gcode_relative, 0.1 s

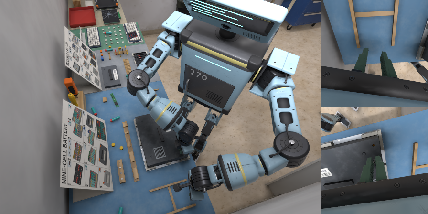R 380 50 88, 1 -1 -100, 64 77 0, 8. L 526 181 101, -1 -1 -100, -83 -56 1, 30. Base. Camera 781 131 988, -51 -29 -81, -55 84 5

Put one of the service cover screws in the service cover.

T1 G91 G1 X-4.2 Y5.1 Z-0.4 A0.0 B0.0 C0.0 S0.0
